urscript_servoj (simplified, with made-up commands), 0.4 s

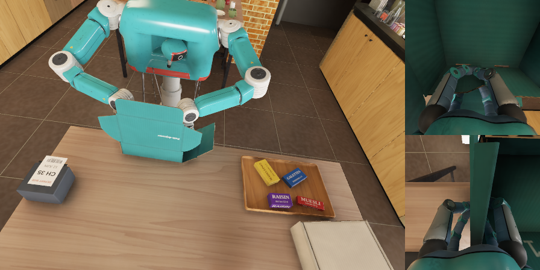R joints 63 32 -66 92 69 -90 23, 452 -115 866, 0 -1 -100, 70 71 -1, 10, tips 0 -9 120, 15 0 120, 0 15 120, -10 0 120. L joints 77 39 -82 89 -96 76 -67, 477 133 888, 0 -1 -100, -69 -73 1, 1, tips 0 6 124, 6 0 122, 0 -9 123, -8 0 123. Torso joints 478. Base. Camera 1056 166 1636, -66 5 -75, -8 99 13
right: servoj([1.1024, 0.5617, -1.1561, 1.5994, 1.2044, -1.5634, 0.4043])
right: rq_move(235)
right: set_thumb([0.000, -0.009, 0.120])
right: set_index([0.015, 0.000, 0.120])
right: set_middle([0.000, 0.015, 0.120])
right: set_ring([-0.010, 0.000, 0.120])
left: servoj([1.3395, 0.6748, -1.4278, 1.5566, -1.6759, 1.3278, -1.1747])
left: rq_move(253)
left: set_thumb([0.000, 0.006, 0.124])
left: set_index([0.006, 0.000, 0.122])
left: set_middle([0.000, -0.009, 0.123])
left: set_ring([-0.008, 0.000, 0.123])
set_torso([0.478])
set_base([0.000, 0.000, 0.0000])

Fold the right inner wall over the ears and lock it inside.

right: servoj([1.0899, 0.5512, -1.1645, 1.5744, 1.1923, -1.5444, 0.3875])
right: rq_move(255)
right: set_thumb([-0.001, 0.006, 0.110])
right: set_index([-0.007, -0.001, 0.105])
right: set_middle([-0.002, -0.009, 0.104])
right: set_ring([0.015, -0.001, 0.103])
left: servoj([1.3357, 0.6720, -1.4288, 1.5474, -1.6735, 1.3256, -1.1826])
left: rq_move(255)
left: set_thumb([0.001, -0.023, 0.100])
left: set_index([-0.027, 0.005, 0.089])
left: set_middle([0.003, 0.013, 0.110])
left: set_ring([0.019, 0.007, 0.103])
